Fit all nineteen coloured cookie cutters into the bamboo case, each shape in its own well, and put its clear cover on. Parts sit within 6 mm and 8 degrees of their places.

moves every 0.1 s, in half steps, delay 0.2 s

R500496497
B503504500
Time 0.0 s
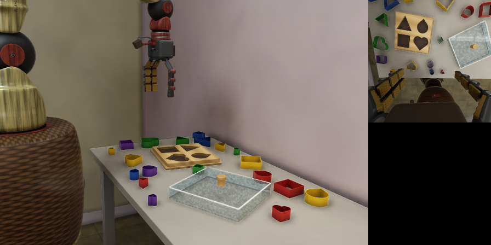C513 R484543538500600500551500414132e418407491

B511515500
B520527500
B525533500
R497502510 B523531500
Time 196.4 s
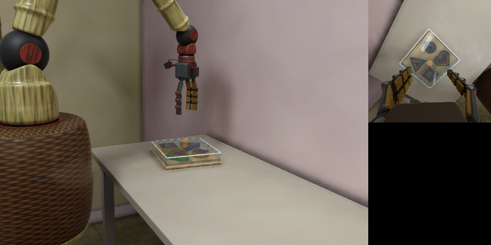C513 R506563580500600500456500410100e443425530

hold
hold
hold
hold
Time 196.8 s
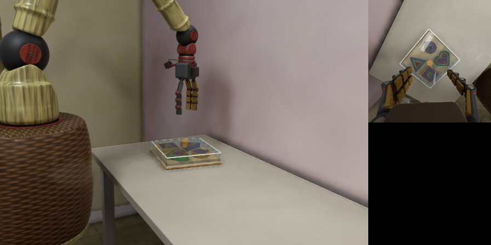C513 R506562580500600500456500410100e443425530

done
